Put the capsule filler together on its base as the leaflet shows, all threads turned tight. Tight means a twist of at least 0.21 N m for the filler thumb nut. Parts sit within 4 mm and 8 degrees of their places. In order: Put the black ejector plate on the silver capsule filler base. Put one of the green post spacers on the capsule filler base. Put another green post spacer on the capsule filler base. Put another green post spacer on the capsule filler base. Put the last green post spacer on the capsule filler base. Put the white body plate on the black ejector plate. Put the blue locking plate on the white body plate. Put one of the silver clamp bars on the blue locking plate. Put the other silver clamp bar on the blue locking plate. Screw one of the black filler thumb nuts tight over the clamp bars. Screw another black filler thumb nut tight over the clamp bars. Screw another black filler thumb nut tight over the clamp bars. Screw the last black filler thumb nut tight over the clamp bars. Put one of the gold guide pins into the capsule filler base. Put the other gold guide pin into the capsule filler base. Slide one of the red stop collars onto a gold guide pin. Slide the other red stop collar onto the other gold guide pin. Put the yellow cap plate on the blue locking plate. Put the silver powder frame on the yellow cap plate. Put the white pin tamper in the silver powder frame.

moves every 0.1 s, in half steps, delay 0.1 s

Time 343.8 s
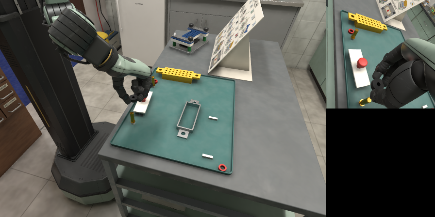C542 R478595371500600499581501559017t519537649i531574650m507571649r487550568e418557421

R529486602502496499500
R529486602502496499500
R529486602502494499500
R531488602502494499500
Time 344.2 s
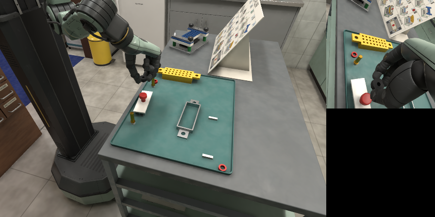C542 R485592393500600499578501562017t519537649i531575650m507571649r487552567e414560434

R531490602502494500500
R531490600
R531490602502496499500
R529492602502494499500
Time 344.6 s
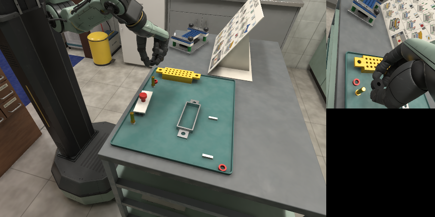C542 R492589415499600499576502565017t519537649i531575650m507571649r487552567e410561442

R531494602502494499500t503511498i498492498
R531496602502496499500
R531498602503496497500
R531498602503494497500
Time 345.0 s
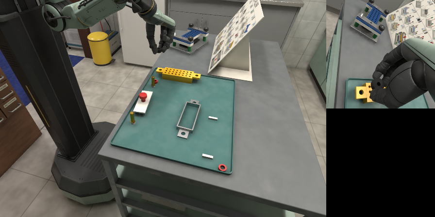C542 R498588438499600499574502568017t520537649i531575650m508571649r487552567e406561445

R530498604502494499500
R531500602502496499500
R533502603502496499500
R533502603502494499500
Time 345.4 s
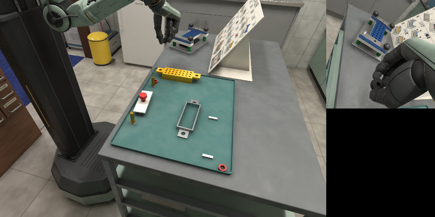C542 R505588460499600499571502570017t520537649i531575650m507571649r487552567e407561446

R533504603
R531504602502496499500
R531504602502494499500
R531504600502494499500
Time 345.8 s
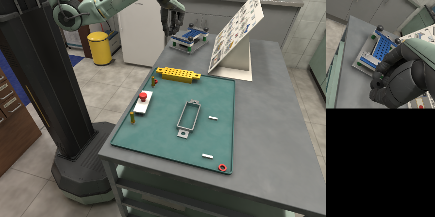C542 R511589483499600499568502573017t521537649i531575650m507572649r487552567e414560447

R529506591502496499500
R524510578502496499500
R519514558
R512518536
